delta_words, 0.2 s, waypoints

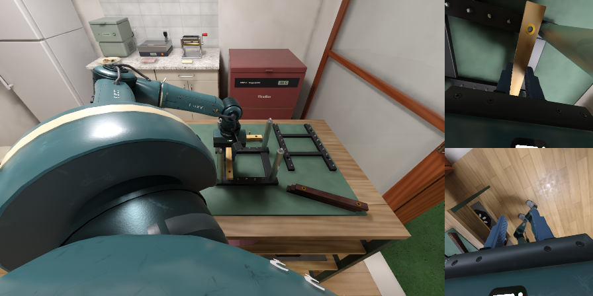R 513 247 -218, -1 100 0, -24 0 -97, 46. L 25 486 470, 0 100 0, -100 0 -1, 23. Base. Head 57 43. Camera 568, 0 68 73, 100 0 0

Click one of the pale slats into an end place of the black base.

L down 15 near 1 close 23 B500500500 E499500
